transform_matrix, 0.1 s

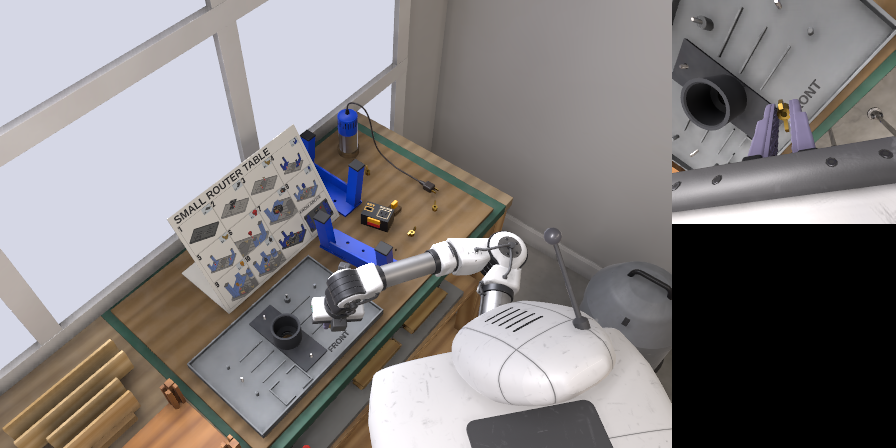R 562 224 102, 22 14 -97, -4 -99 -15, 14. Base. Camera -170 291 1392, 62 -8 -78, -17 -98 -4
matrix: 0.975 -0.038 0.217 0.562 -0.070 -0.988 0.140 0.224 0.209 -0.152 -0.966 0.102; gripper: 0.014
base: 0.000 0.000 0.000

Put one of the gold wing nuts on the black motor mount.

matrix: 0.998 0.024 0.054 0.534 0.022 -0.999 0.046 0.266 0.055 -0.045 -0.997 0.093; gripper: 0.000
